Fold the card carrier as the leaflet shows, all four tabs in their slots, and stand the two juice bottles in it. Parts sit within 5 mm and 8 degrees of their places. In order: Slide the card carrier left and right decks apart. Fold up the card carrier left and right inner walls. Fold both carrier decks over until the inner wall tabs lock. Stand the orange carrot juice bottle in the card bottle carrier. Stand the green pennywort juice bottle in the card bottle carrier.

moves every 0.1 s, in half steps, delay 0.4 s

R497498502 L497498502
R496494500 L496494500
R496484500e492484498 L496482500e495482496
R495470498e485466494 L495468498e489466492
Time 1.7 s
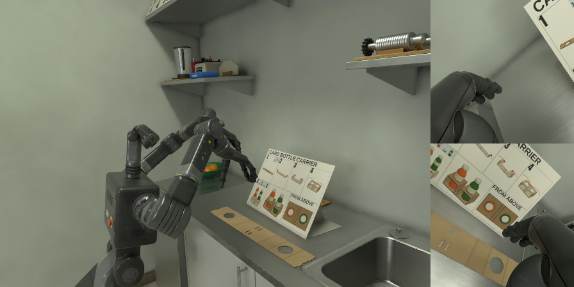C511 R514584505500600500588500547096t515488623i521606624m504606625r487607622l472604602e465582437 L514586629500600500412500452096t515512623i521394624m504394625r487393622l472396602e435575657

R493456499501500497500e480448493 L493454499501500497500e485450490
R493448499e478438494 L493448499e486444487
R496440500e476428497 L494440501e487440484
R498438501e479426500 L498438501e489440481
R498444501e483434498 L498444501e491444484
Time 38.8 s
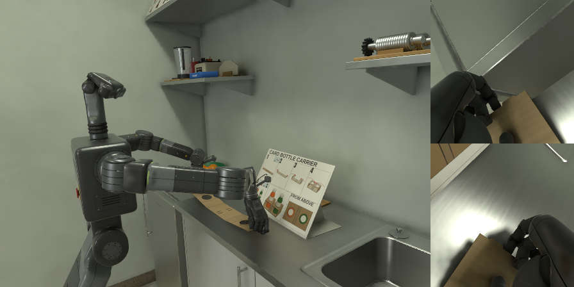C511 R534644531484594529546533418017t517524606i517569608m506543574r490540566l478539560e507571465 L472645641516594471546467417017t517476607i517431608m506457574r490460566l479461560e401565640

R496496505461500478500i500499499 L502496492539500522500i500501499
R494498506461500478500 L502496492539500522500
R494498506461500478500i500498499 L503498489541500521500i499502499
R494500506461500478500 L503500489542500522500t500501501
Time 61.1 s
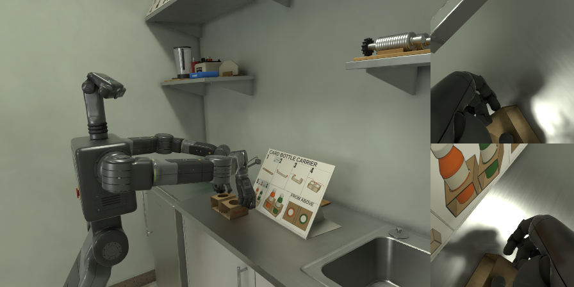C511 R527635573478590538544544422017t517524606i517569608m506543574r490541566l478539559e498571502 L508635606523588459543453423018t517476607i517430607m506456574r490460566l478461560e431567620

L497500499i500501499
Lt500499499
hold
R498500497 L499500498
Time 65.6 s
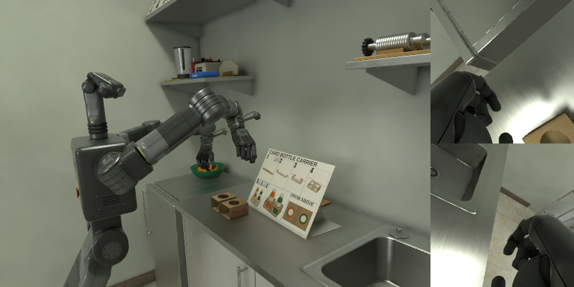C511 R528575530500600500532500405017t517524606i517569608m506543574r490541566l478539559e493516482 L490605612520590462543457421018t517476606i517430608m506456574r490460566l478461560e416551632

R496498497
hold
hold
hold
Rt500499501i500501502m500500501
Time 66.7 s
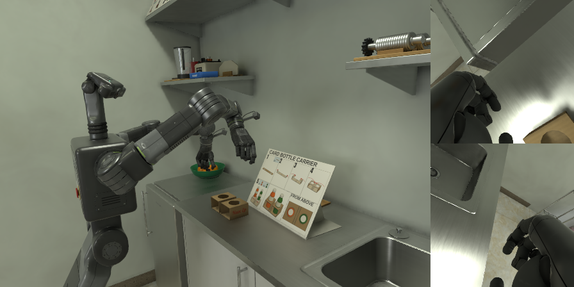C511 R528575530500600500532500405019t517523609i517572612m506543577r490541566l478539559e493515482 L489605612520590462543457421018t517476606i517430608m506456574r490460566l478461560e415551632

hold
hold
B500500502
B502499510
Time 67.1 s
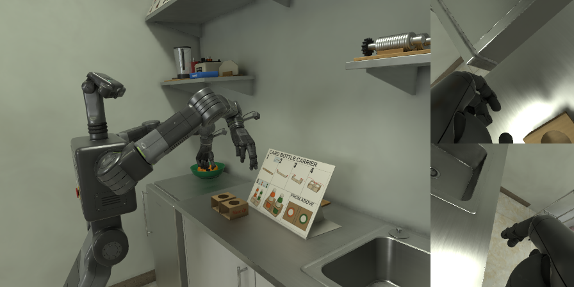C511 R528575530500600500532500405094t516490624i522602625m506597626r490541566l478539559e493515482 L489605612520590462543457421018t517476606i517430608m506456574r490460566l478461560e415551632

B504498521
B505498533
B507497543
B509497553
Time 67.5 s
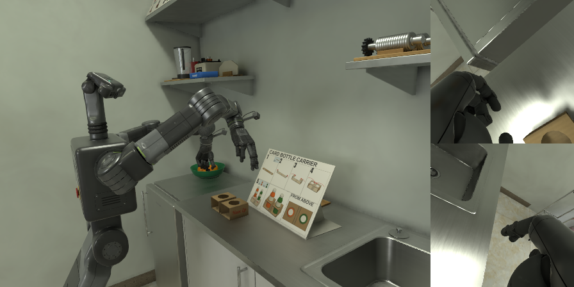C511 R528575531500600500532500405096t515488623i524606624m506606626r490541566l478539559e493515482 L489605612520590463543457421018t517476606i517430608m506456574r490460566l478461560e415551632

B511496562
B512496570
B512495575
B513495579
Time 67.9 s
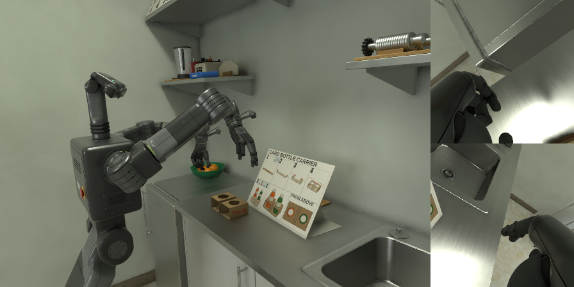C511 R528575544500600500541500409096t515488623i524606624m507606626r490541566l478539559e497516491 L481605621524590465551457425018t517476606i517430608m506456574r490460566l478461560e407551634

R498496497 B514495582
B514495584
B514495584
B513495580
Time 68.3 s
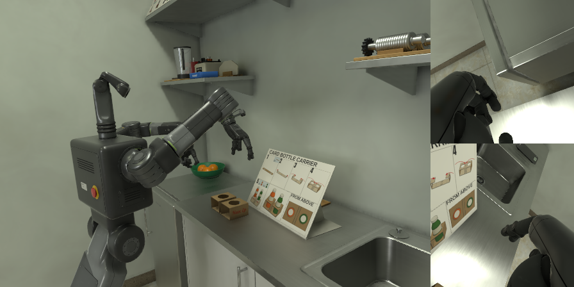C511 R524575571500600500559500419096t515488623i524606624m507606626r490541566l478539559e504515511 L463605637531590470565457437018t517476606i517430608m506456574r490460566l478461560e389551634

B513495577
B512496573
B511496565
B510496557
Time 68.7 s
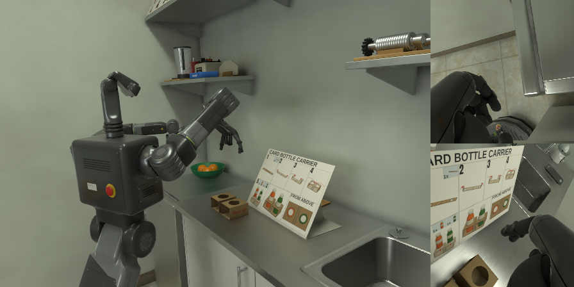C511 R513574601500600500576500435096t515488623i524606624m507606626r490541566l478539559e508515538 L437605650537590478578457454018t517476606i517430608m506456574r490460566l478461560e366551630

B508497548
B506498538
B504498526
B503498515
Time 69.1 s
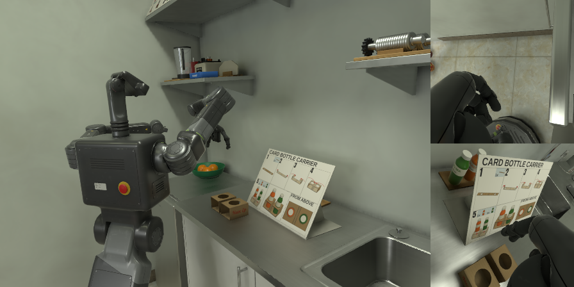C511 R498574623500600500588500452096t515488623i524606624m507606626r490541566l478539559e505515561 L414605657540590486586457471018t517476606i517430608m506456574r490460566l478461560e347551622

hold
hold
hold
hold
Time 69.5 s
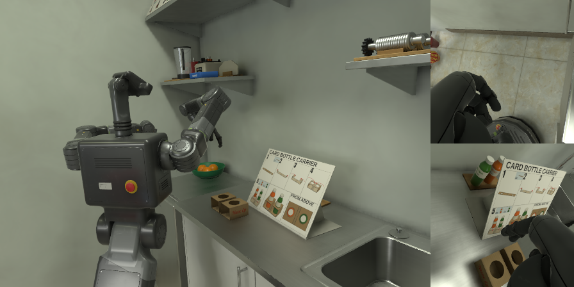C511 R489574632500600500592500461096t515488623i524606624m507606626r490541566l478539559e502515574 L402605658542590490588457479018t517476606i517430608m506456574r490460566l478461560e338551616

hold
hold
hold
hold
hold
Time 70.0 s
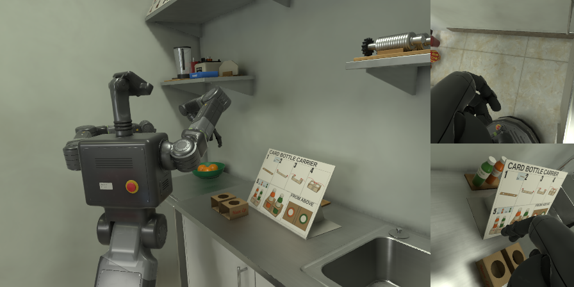C511 R489574633500600500592500461096t515488623i524606624m507606626r490541566l478539559e502515575 L402605658542590491588457480018t517476606i517430608m506456574r490460566l478461560e338551616

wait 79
R528492489t500506502i500498501m500498500
R557486480t500512502i500493501m500493500
R592480467t500516501i500489501m500488500
R607478461i500488500m500489500
R615476459t500509500i500489500m500489500e565492444
R616476461t500504500i500490500m500489500e559494442
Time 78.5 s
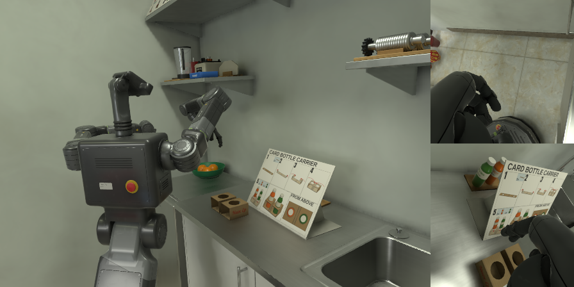C511 R491574633500600500592500461096t515490624i524604625m506605626r490541566l478539559e502515574 L401605658542590491588457480018t517476606i517430608m506456574r490460566l478461560e338551616

R614476462t500504500i500495500m500495500e555498442
R613478460i500496500m500495500e554506445
R613478460t500508500e550508445
R615480459t500501500i500499500e546510447
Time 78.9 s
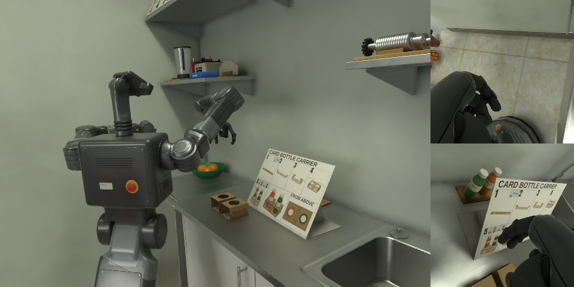C511 R511570626500600500592500461069t515506625i524589626m506591626r490541566l478539559e515514565 L402605658542590491588457480018t517476606i517430608m506456574r490460566l478461560e338551616

R615484459499502498500t500507500i499496500m500496499r500500499e542512452
R615486459t500497500i499500500m500500499r500500501e538516454
R613488460i500501500e535518456
R615492459r500500501e531520457
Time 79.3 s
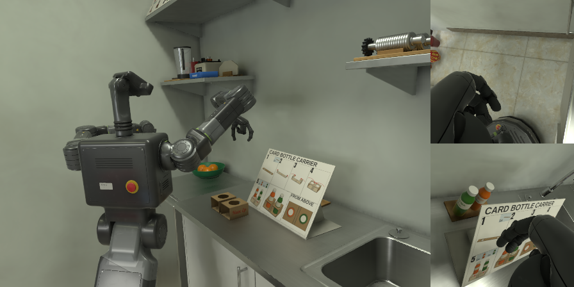C511 R533566619499600500592501462058t515511625i524584626m506585626r490541566l478539559e526514553 L402605658542590491588457480018t517476606i517430608m506456574r490460566l478461560e338551616

R612496459m500500501e534528463
R614500458e534536467
R613506460e536546473
R612514463e530546484
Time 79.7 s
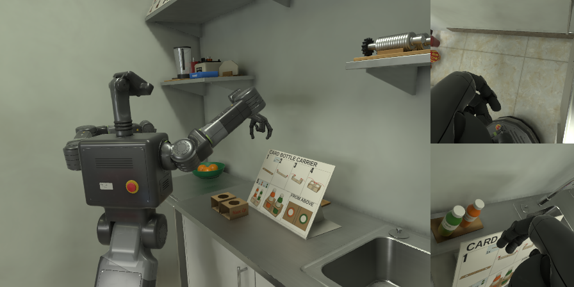C511 R555564612500600500592500461059t515510625i523584626m506584625r490540566l478539559e533517544 L402605658542590491588457480018t517476606i517430608m506456574r490460566l478461560e338551616

R610524467e525548488
R609534474e519544501
R604548481e514548513
R600560490e508550527
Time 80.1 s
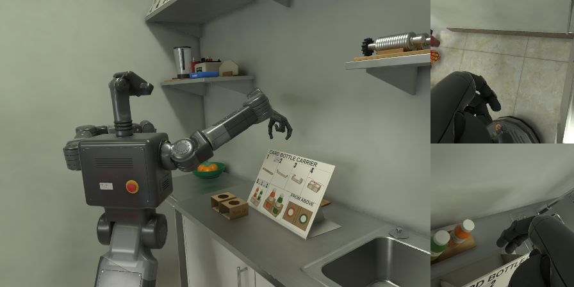C511 R577565605499600500592500461060t515509625i524584626m506584626r490540566l478539559e540523537 L402605658542590491588457480018t517476606i517430608m506456574r490460566l478461560e338551616

R587576500e502550537
R575586507e497548545
R549592510e498546538
R527590508e501544527
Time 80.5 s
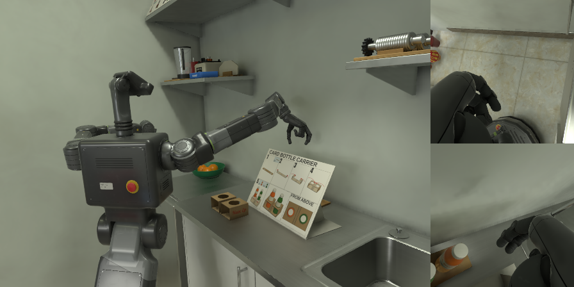C511 R598573600499600499592500461060t515509625i524584626m506584626r490540566l478539559e544532537 L402605658541591491588457480018t517476606i517430608m506456574r490460566l478461560e338551616

R509578509e500534516
R500560504
R497534502
hold
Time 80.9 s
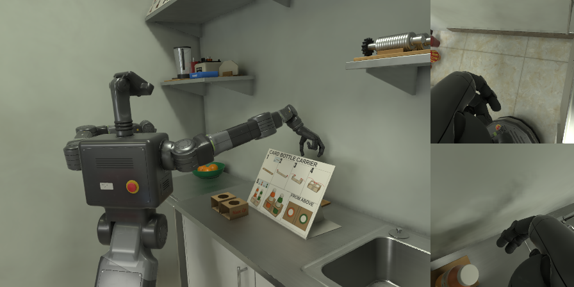C511 R611587601499600499592500461060t515509625i524585626m506584626r490540566l478539559e544541544 L402605658541591491588458480018t517476606i517430608m506456574r490460566l478461560e338551616

hold
hold
hold
hold
